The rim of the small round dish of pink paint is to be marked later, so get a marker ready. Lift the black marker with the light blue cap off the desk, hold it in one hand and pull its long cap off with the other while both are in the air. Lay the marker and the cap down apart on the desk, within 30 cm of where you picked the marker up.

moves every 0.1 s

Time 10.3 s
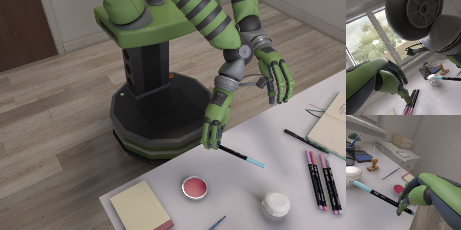C545 R533658383501598482443486419007t515529646i522551643m506551643e478551453 L575639406520575437477566571035t515484647i523434644m506434643e542541518

R496495505493477504500 L490505498
R497495505493477504500 L490506498
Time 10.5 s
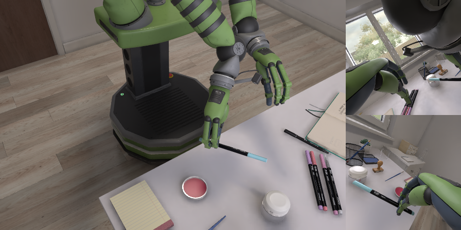C545 R532658384501598478454481413007t515529646i522551643m506551643e476548455 L573640406520575437477566571035t515484647i523434644m506434643e541542517

R497495506493477504500 L490506498
R497494505494478504500 L490506498
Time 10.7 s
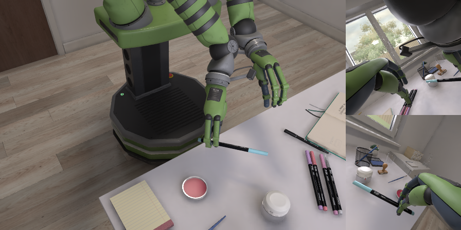C545 R532657384502597474466477409007t515529646i522551643m506551643e474546456 L571641405520575437477566571035t515484647i523434644m506434643e540543517

R496495505494477503500 L489506498
R496494505494477503500 L489506498
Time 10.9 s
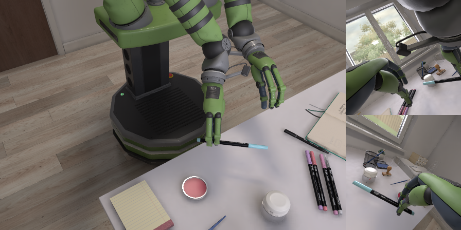C545 R532656385504596471479473406007t515529646i522551643m506551643e472543457 L570642405520575437477566571035t515484647i523434644m506434643e538544516

R496495505493477504500 L489506497
R496495505493477504500t502517499i499493498 L489506497
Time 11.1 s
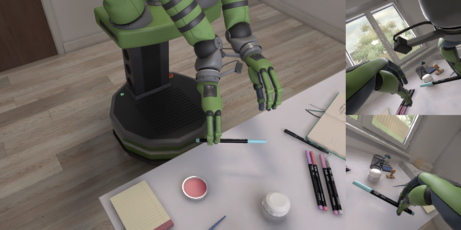C545 R531655385506595469492469405007t515529646i522550643m506551643e469541457 L568643404521575437477566571035t515484647i523434644m506434643e537545516

R496495505493478504500 L490506497
R496495504494478504500 L490506498
